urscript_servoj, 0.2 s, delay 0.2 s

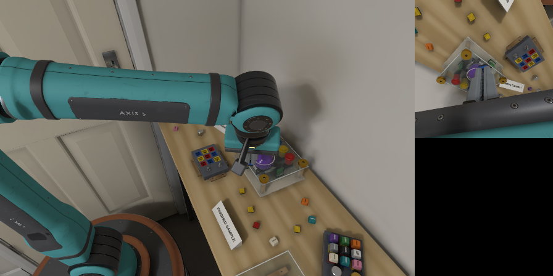R joints 30 -13 114 16 75 -79, 504 -190 150, 19 19 -96, -71 71 -1, 3. Camera 212 -483 632, 36 61 -70, 82 -57 -7
servoj([0.5257, -0.2207, 1.9899, 0.2724, 1.3027, -1.3766])
rq_move(249)

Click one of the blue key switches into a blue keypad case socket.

servoj([0.2957, -0.2969, 2.0905, 0.2926, 1.3320, -1.5532])
rq_move(255)
